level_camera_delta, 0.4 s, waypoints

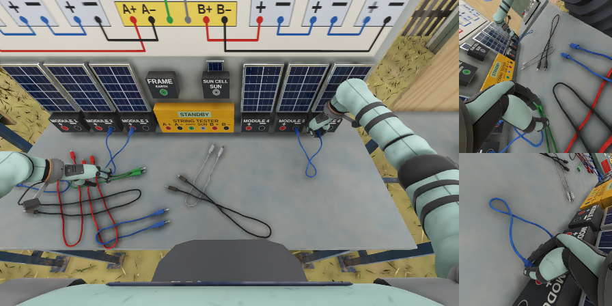R 342 552 475, 41 90 14, -91 41 2, 8, tips 13 27 104, 18 47 106, 3 48 105. L -409 542 268, -5 99 13, -90 1 -43, 26, tips 13 -20 105, 18 -58 105, 3 -58 105. Base. Head 0 54. Camera 631, 0 82 57, 100 0 0

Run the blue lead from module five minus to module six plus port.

R500499508500500500492t502520493i499486494m501495497 L500500500500501500500t500500500i500500500m500500500 B500500500
